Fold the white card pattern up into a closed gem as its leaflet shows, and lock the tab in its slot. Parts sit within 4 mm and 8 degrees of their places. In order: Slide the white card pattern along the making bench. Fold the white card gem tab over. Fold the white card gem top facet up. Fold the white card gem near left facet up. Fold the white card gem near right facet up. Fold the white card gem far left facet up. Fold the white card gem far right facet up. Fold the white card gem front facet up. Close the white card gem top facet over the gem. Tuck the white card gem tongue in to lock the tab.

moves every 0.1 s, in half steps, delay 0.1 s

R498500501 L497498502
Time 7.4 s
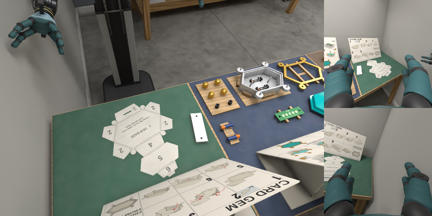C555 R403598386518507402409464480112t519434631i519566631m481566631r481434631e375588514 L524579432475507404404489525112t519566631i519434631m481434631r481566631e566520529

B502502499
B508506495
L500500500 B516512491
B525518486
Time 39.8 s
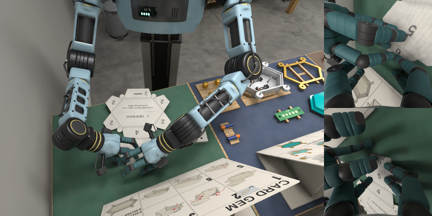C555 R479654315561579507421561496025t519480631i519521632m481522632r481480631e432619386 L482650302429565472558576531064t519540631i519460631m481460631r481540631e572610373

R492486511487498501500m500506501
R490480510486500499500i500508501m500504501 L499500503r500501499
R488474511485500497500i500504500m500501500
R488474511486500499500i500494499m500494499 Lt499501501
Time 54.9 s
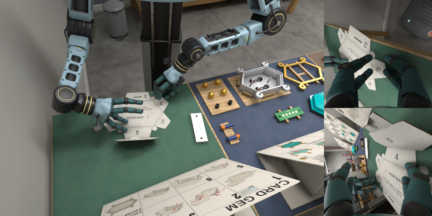C555 R478644345587550505450587494112t519434631i519566631m481565632r481435631e428607418 L504655380450582473572557539023t519520631i519480631m481480631r481520631e602596422

hold
Rm500520489
L494500497
L494498497r500499501
L494494497
Rm500519489 L496490497
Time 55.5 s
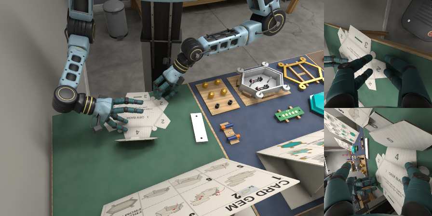C555 R478644345587550505451587493112t519434631i519566631m481566631r481435631e428607418 L504655380450582473572557539024t519520631i519480631m481480631r481522631e601597422

L495486496r500497500
L495482496
L494480497r500495499
L491478496r500494499
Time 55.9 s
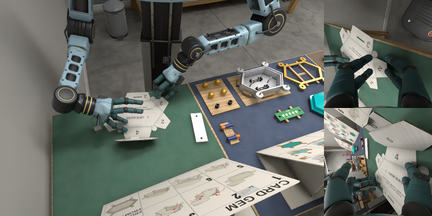C555 R478644345587550505451587494112t519434631i519566631m481566631r481435631e428607418 L504653380450582473572557539024t519520631i519480631m481480631r481524632e602596421

L490478494r500493498
L487478493
L485480490r500492498
Rm500519490 L485482490r500493498
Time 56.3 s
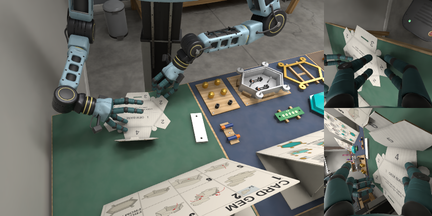C555 R478644345587550505451587493112t519434631i519566631m481566630r481435631e428607418 L503650379450582473572557539024t519520631i519480631m481480631r481522632e601597420

L486488492r500493498
hold
Rm500519491
Lr500499500
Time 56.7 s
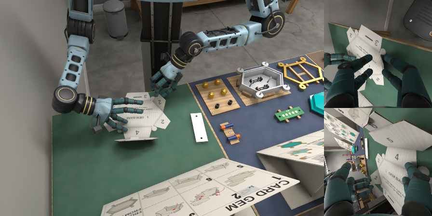C555 R478644345587550505451587494112t519434631i519566631m481566630r481435631e428607418 L501647378450582473572557539024t519520631i519480631m481480631r481516630e600597419

Rm500519490 Lr500501501
hold
L505502504r500502501
L514506513500502500500r500502501
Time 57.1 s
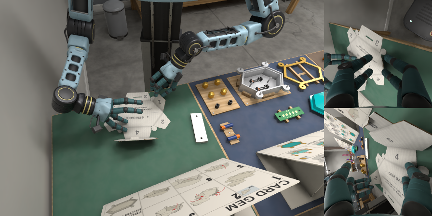C555 R477644345586550505450587494112t519434631i519566631m481566632r481435631e428607418 L501647378450582473572557539024t519520631i519480631m481480631r481517630e600597419

L521516518r500503501
L525528520
L520536516
L512536509
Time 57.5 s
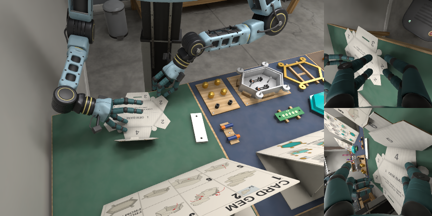C555 R477644345587550505450587494112t519434631i519566631m481565631r481435631e428607418 L504649380450582473573557538024t519520631i519480631m481480631r481519631e603595421

L502528503
L495516498
L489500492
L485486490
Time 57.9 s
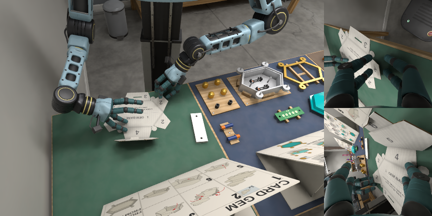C555 R478644345587550505450587494112t519434631i519566631m481566631r481435631e428607418 L506654381450582473573557538024t519520631i519480631m481480631r481520631e603595422

Rm500519489 L482478487
L478478485
L475484480
L472490479
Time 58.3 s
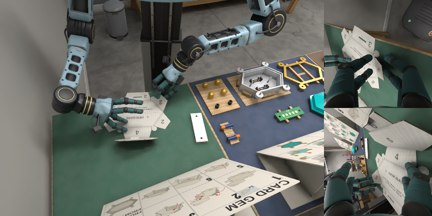C555 R478644345587550505450587494112t519434631i519566631m481566631r481435631e428607418 L503652379450582473573557538024t519520631i519480631m481480631r481520631e601597421

L471492477498500501500
L469486478495500507500
L469486478492500511500
L468488476492500514500
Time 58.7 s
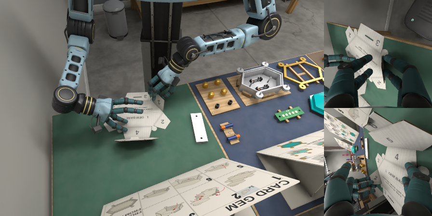C555 R478644345587550505451587494112t519434631i519566631m481566630r481435631e428607418 L498650375449581473572558538024t519520631i519480631m481480631r481521631e597599418

L470496475493500513500r500499499
Rm500519491 L470504475493500513500
L472512479493500513500
L477518483493500513500
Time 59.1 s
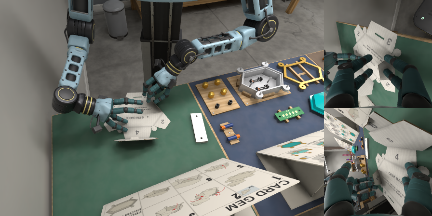C555 R478644345587550505451587494112t519434631i519566631m481566631r481435631e428607418 L493649371443576469567565536024t519520631i519480631m481480631r481521631e595600417

L482520489489500509500
L486520496481500504500
L490518499477500497500
Rm500519489 L494516501479500496500
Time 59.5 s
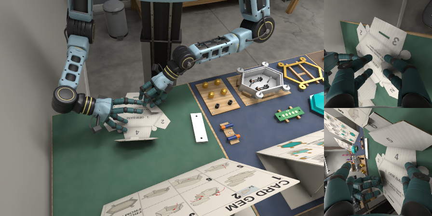C555 R477644345587550505450587494112t519434631i519566631m481565632r481435631e428607418 L490651368439572466564570532024t519520631i519480631m481480631r481520630e592602418

L497512502485500494500r500500501
L497510504488500495500
L499508503r500501501
Lr500502501
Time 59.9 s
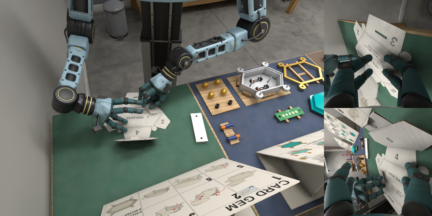C555 R477644345587550505450587494112t519434631i519566631m481565631r481435631e428607418 L489654368441569458566571524023t519520631i519480631m481480631r481518631e590603422

L497506499499500498500r500503501
L497504499499500498500r500504501
Lt500503501r500505501
Lt500504502
